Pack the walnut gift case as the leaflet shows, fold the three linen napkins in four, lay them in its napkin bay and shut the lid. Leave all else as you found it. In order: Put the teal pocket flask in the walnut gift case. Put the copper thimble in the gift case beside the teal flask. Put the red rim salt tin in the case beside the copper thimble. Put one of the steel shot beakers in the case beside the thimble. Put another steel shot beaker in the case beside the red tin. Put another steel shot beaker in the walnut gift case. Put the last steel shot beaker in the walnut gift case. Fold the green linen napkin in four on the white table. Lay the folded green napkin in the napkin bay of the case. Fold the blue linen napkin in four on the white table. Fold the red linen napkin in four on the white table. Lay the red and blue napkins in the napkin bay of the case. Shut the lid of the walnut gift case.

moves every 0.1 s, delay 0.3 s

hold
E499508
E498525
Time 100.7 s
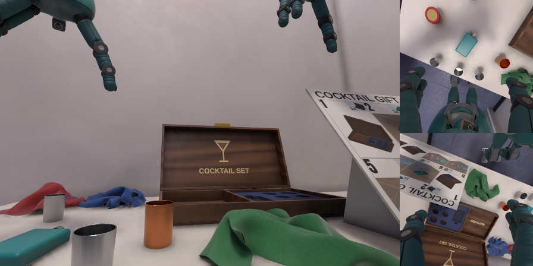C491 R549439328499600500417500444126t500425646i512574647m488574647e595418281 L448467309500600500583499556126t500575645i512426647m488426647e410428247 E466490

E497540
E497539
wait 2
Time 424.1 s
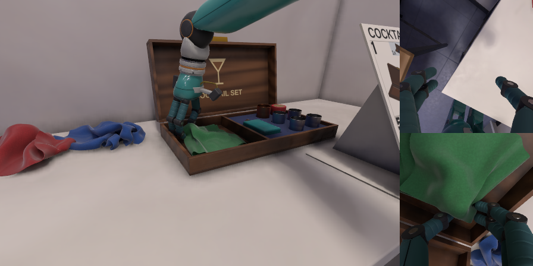C522 R491546370485598509449500414041t500468645i512528646m488524646e550467315 L401514269500600500558500581096t500557646i512444646m488444647e378446198 E474522

R500501502m500508500e497498499
R500500502e499500500
R501500502m500505501e500501499
R501500502
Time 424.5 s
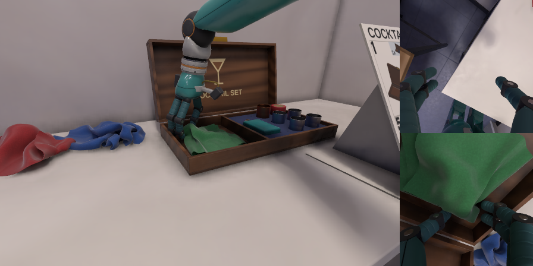C522 R491545371484598508450499414049t500466645i512532646m488533646e549467315 L401514269500600500558500581096t500557646i512444646m488444647e378446198 E474522

R501499503
R502500503m500500501
R502500503m500497500
R502500503m500495500
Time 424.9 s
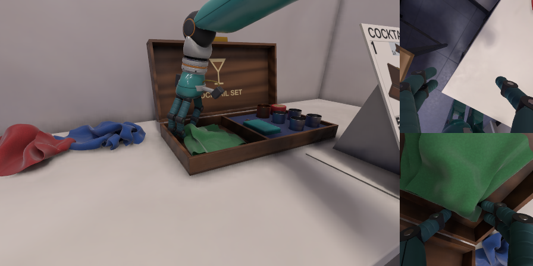C522 R491545372484598508450499414051t500467645i512532646m488537647e549467315 L401514269500600500558500581096t500557646i512444646m488444647e378446198 E474522

R502500502
R501500501
hold
hold
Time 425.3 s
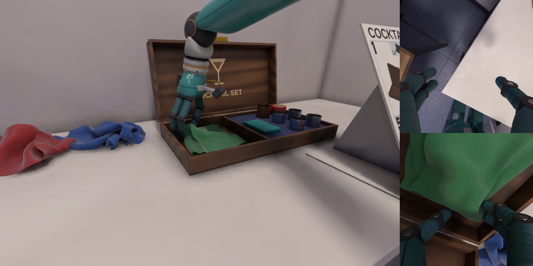C522 R492545373484598508450499414049t500467645i512532646m488533647e548468315 L401514269500600500558500581096t500557646i512444646m488444647e378446198 E474522

R500496500
R501492500
R501487500
R502484499500501500500
R502482498500502500500
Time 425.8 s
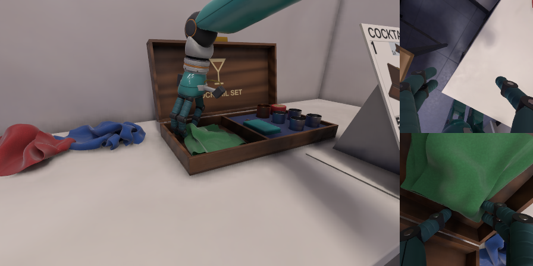C522 R492544374485598508450499414049t500467645i512532646m488533647e549467315 L401514269500600500558500581096t500557646i512444646m488444647e378446198 E474522

R503481497500503500500
R504479497500505499500
R505478496499506499500
R506478495499508499500e507480497
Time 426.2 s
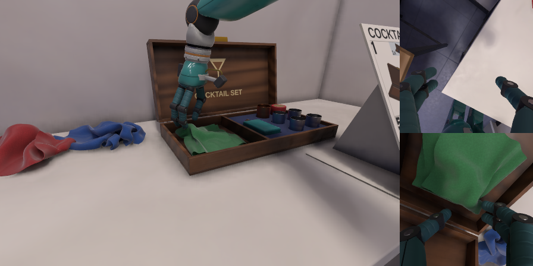C522 R493537373485598508448499415049t500467645i512532646m488533647e552462315 L401514269500600500558500581096t500557646i512444646m488444647e378446198 E474522

R508478494499510499500
R507478493499511499500
R506480494499510499500
R505485496499507499500
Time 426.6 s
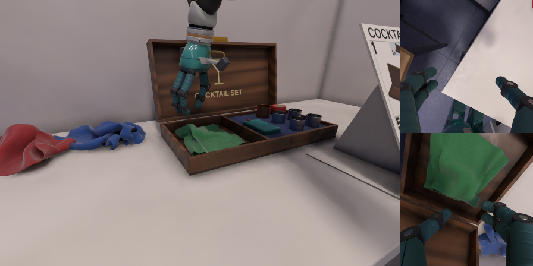C522 R495528371487599509439499421049t500467645i512532646m488533647e555454314 L401514269500600500558500581096t500557646i512444646m488444647e378446198 E474522

R503491497499504499500
R501496499
hold
hold
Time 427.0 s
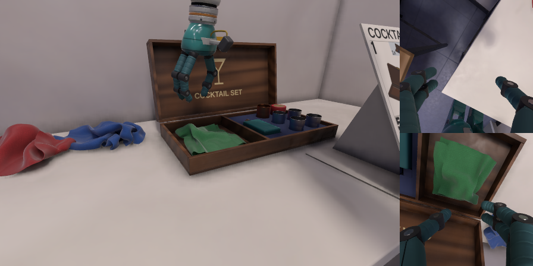C522 R498520369489599509430499429049t500467645i512532646m488533647e557449313 L401514269500600500558500581096t500557646i512444646m488444647e378446198 E474522

R500502499500501500500t500497500i500503500m500502499
R501504498499503499500
R502507497498505498500m500502500
R501510496498506498500
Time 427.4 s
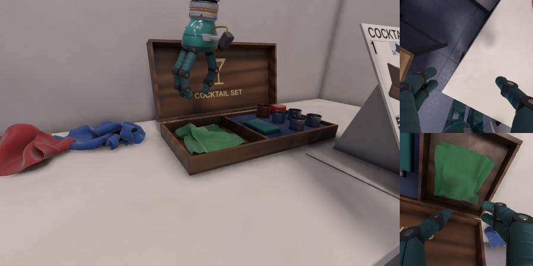C522 R498520368490599509429499430050t500466645i512532646m488533647e558449313 L401514269500600500558500581096t500557646i512444646m488444647e378446198 E474522

R501512496498507498500
R502513495497508498500
R502513495497508498500
R502513495497508498500
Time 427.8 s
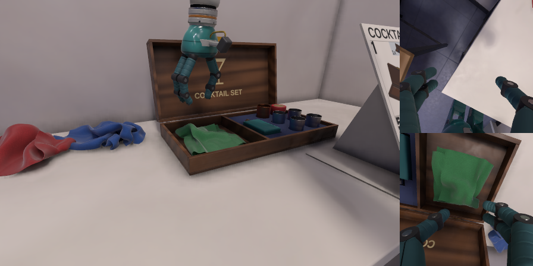C522 R499524367493600507423499436054t500464645i512534646m488535647e556450313 L401514269500600500558500581096t500557646i512444646m488444647e378446198 E474522

R502514495497508498500e493504500
R502514496497508498500
R501514496497508498500
R502518495498507498500
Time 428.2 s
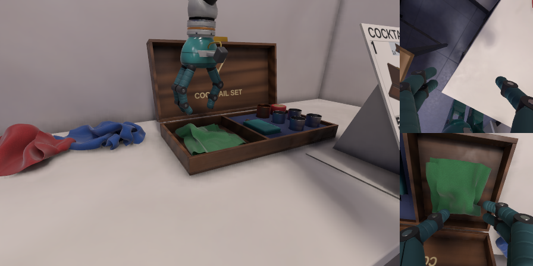C522 R500530364497600503416499446054t500464645i512534646m488535647e554453314 L401514269500600500558500581096t500557646i512444646m488444647e378446198 E474522

R502517496499505499500
R502515498499504500500
R501511498499503500500
R500507499500502500500
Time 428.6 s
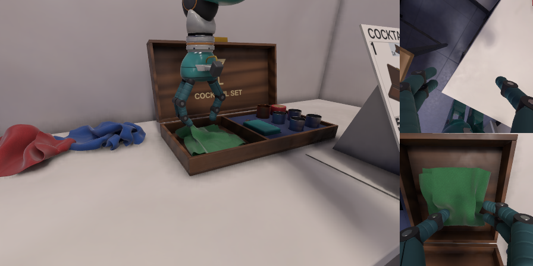C522 R502538363500600500412500453054t500464645i512534646m488535647e554458315 L404515267500600500556500583096t500557646i512444646m488444647e382448196 E474522

R500504499
hold
hold
hold
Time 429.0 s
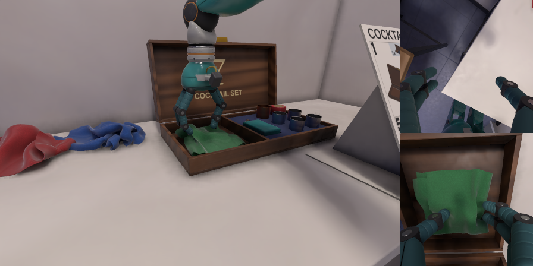C522 R502542362500600500410500456054t500464645i512534646m488535647e554460315 L404515267500600500556500583096t500557646i512444646m488444647e382448196 E474522

R500503501
R500506501
R500509500
R500511500500500501500
R501513500
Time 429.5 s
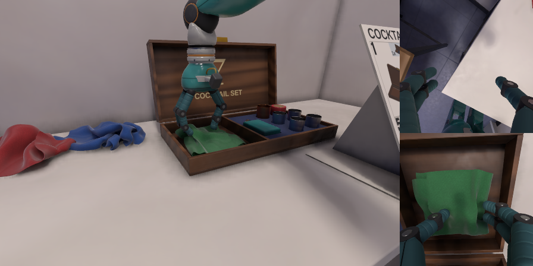C522 R502543362500600500410500456054t500464645i512534646m488535647e554460315 L404515267500600500556500583096t500557646i512444646m488444647e382448196 E474522

R501513500e498505501
R500510501e497503501
R500507500e498503500
Re500502500
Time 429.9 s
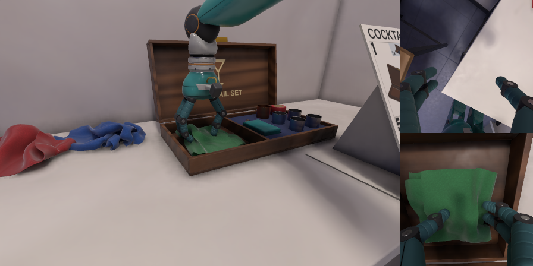C522 R502548362499600499410499456054t500464645i512534646m488535647e554463316 L404515267500600500556500583096t500557646i512444646m488444647e382448196 E474522

hold
hold
Ri500501501
R501503500t500496501i500506501m500505500
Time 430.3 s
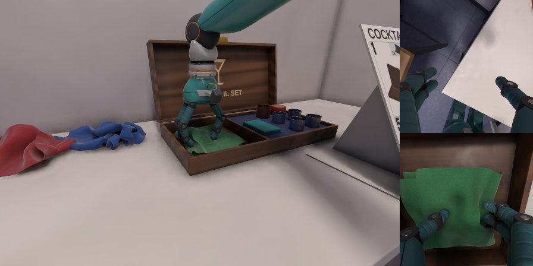C522 R502549362499600500410499456054t500464645i512534646m488535647e554464316 L404515267500600500556500583096t500557646i512444646m488444647e382448196 E474522

R502503500t500486500i500516500m500515499
R503503501t500483500i500519500m500518499
R503503501t500484499i500518499m500512499
R503503501t500489499i500515499m500503500
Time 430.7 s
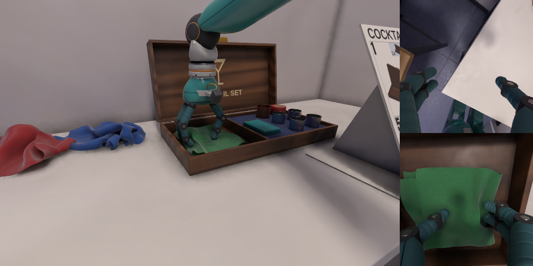C522 R502549362499600500410499456062t500460646i512538647m488540647e554464316 L404515267500600500556500583096t500557646i512444646m488444647e382448196 E474522

R502503501i500512499m500498500
R502502501t500496500i500510500m500497501
R504502501t500501501i500502501
R505502501t500510501i500491501m500495501
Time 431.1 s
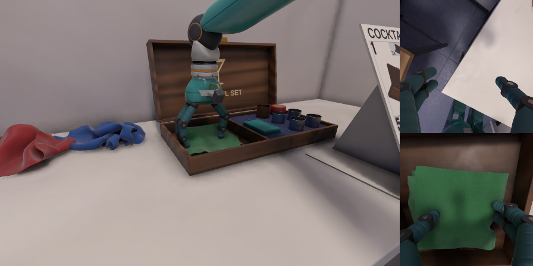C522 R503550363499600500410499456089t500446645i512554646m488550646e554464316 L404515267500600500556500583096t500557646i512444646m488444647e382448196 E474522

R504502501t500518500i500484501m500490500
R503503501t500525498i500479500m500484499
R502503500t500525497i500481499m500484499
Rt500514498i500488499m500490499
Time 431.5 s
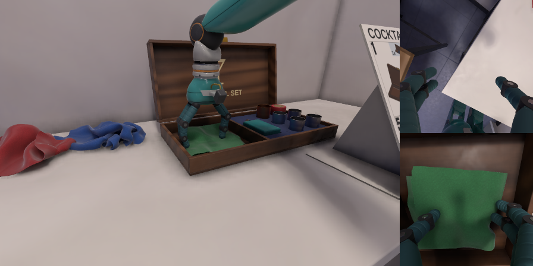C522 R505549364499600500410499456078t500452645i512550647m488545647e555464316 L404515267500600500556500583096t500557646i512444646m488444647e382447196 E474522

Rt500510499i500487499m500489499
Rt500504500
Rt500502501i500493500m500495500
Rm500497500
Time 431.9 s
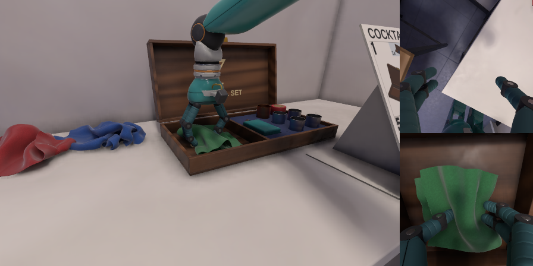C522 R505550364499600500410499456040t500475643i512533646m488529645e556464316 L404515267500600500556500583096t500557646i512444646m488444647e382448196 E474522

Rm500499501
Rt500499501
hold
Rt500498501
Ri500500501
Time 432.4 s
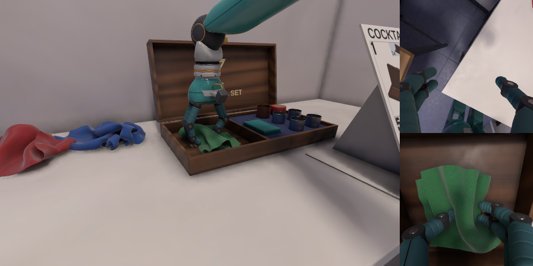C522 R505550364499600500410499456032t500477644i512527646m488524646e556464316 L404515267500600500556500583096t500557646i512444646m488444647e382448196 E474522

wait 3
R501500500m500501500
R502498500t500498501
R502494501499500501500t500497501i500499500m500502500
R502491501i500499500
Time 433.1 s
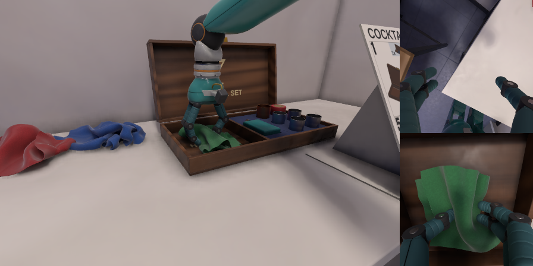C522 R505549364499600500410499456033t500476645i512527646m488524646e556464316 L404515267500600500556500583096t500557646i512444646m488444647e382448196 E474522

R501492501
R501494500
hold
hold
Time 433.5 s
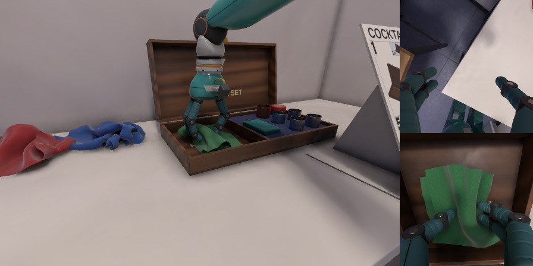C522 R506546364498600499410498456036t500473645i512526647m488526646e557462316 L404515267500600500556500583096t500557646i512444646m488444647e382447196 E474522

hold
R500502500
R500505500
R500507500
R500507500
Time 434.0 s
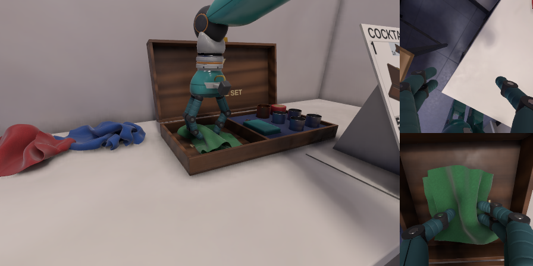C522 R506546364498600499410498456036t500473645i512526647m488526646e557462316 L404515267500600500556500583096t500557646i512444646m488444647e382447196 E474522

R500507500
R500506500
hold
hold
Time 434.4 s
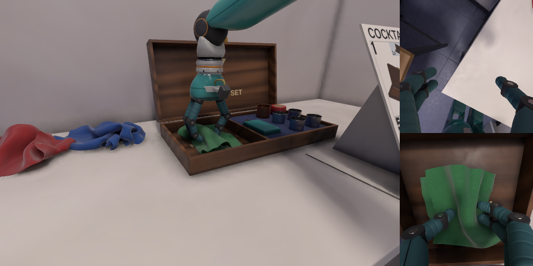C522 R506548364498600499410498456036t500473645i512526647m488526646e557464316 L404515267500600500556500583096t500557646i512444646m488444647e382447196 E474522

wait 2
Rt500494500i500505500m500506501
Rt500483500i500516500m500516501
R499502499t500472499i500527499m500524500
Rt500470498i500523499m500522499
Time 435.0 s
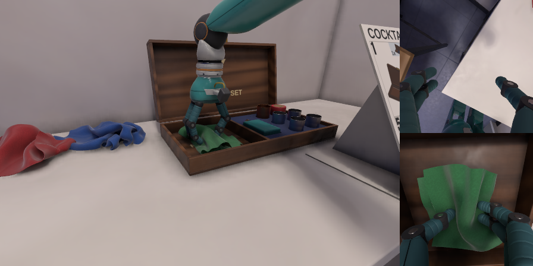C522 R506549364498600499410498456036t500473645i512526647m488526646e557464316 L404515267500600500556500583096t500557646i512444646m488444647e382448196 E474522

Rt500476497i500511499m500517498
Ri500502500m500506499
Rt500494499m500499500
Rt500505502
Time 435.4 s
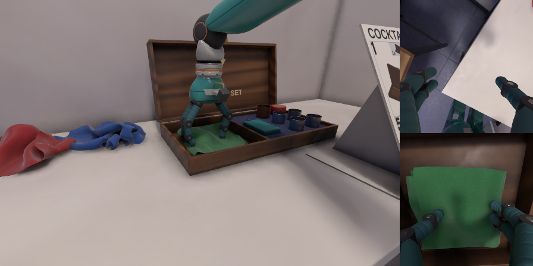C522 R506549364498600499410498456089t500445644i512551646m488550647e557464316 L404515267500600500556500583096t500557646i512444646m488444647e382448196 E474522

Rt500511502i500499500
Rt500511502m500498500
Rt500510501
Rt500504501i500497500m500497500
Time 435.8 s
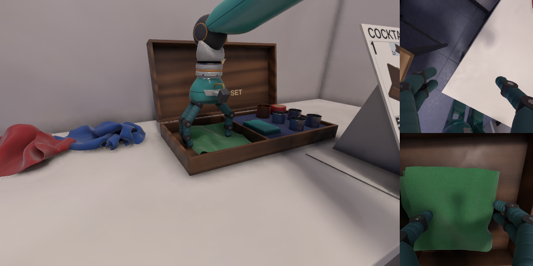C522 R506549364498600499410498456095t500439644i512551646m488552646e557464316 L404515267500600500556500583096t500557646i512444646m488444647e382447196 E474522

Rt500509501i500491500m500491500
R499501500t500515500i500486500m500486500
Rt500513500i500489500m500489500
Rt500507500
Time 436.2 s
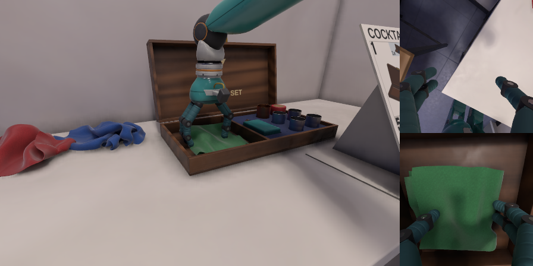C522 R506549364498600499410498456085t500447645i512549646m488549646e557464316 L404515267500600500556500583096t500557646i512444646m488444647e382448196 E474522

Rm500497500
R499501499t500504500i500496500m500496500
Rt500503500
hold
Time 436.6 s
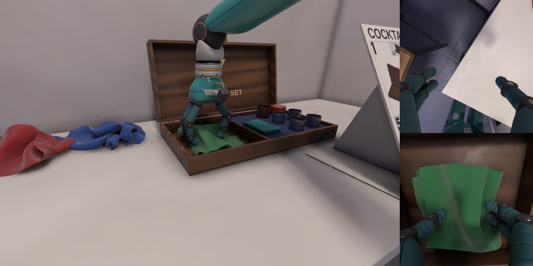C522 R506549364498600499410498456062t500459646i512537646m488537646e556464316 L404515267500600500556500583096t500557646i512444646m488444647e382448196 E474522

Ri500498500m500498500
hold
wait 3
Rt500501500
Rt500497500i500505500m500505500
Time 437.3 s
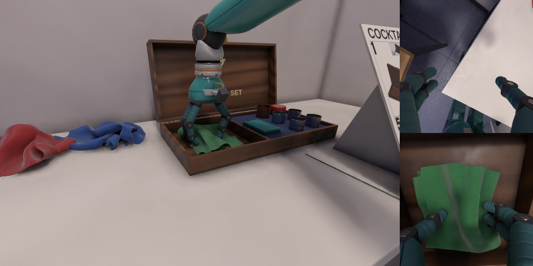C522 R505549364498600499410498456056t500460646i512533646m488533646e556464316 L404515267500600500556500583096t500557646i512444646m488444647e382448196 E474522

R499501500t500491500i500513501m500513501
Rt500488500i500518500m500517500
Rt500488500m500514500
Rt500491499i500510499
Rt500493500i500504500m500503500
Ri500501500
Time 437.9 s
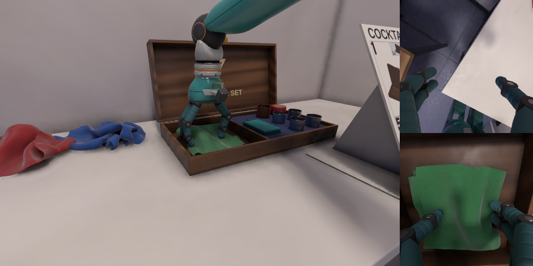C522 R505549364498600499410498456082t500450646i512549647m488549647e556464316 L404515267500600500556500583096t500557646i512444646m488444647e382447196 E474522

hold
Rt500499500
Rt500500499
Rt500501500
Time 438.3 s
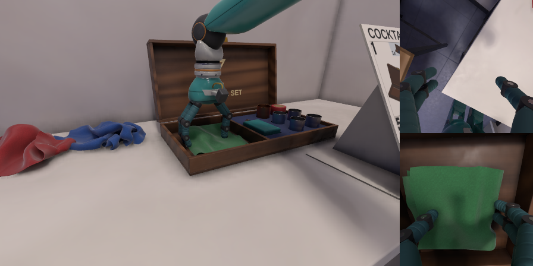C522 R505549364498600499410498456091t500444645i512552647m488552647e556464316 L404515267500600500556500583096t500557646i512444646m488444647e382447196 E474522

hold
Rt500502500
R499500499t500502500
Rt500502500
Rt500502500
R499500500
Rt500502501
hold
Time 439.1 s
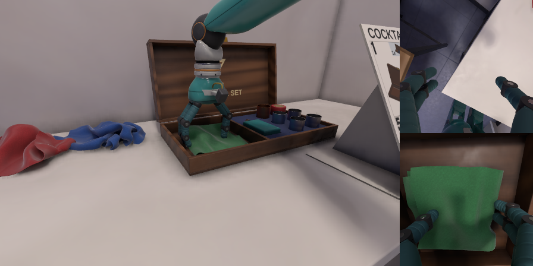C522 R505549363498600499410498456089t500446645i512552647m488552647e556464316 L404515267500600500556500583096t500557646i512444646m488444647e382448196 E474522

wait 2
R499497500e499495500
R499493499e499492499
R500488499
R500482500501500500500
R499482497502500499500
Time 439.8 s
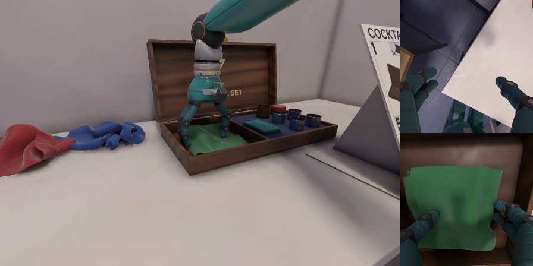C522 R504548363498600499410498456088t500447646i512552647m488552647e556463316 L404515267500600500556500583096t500557646i512444646m488444647e382448196 E474522

R497479496503500500500t500499500
R495475495503500501500
R493474493504500502500
R491473492506501503500e508476494
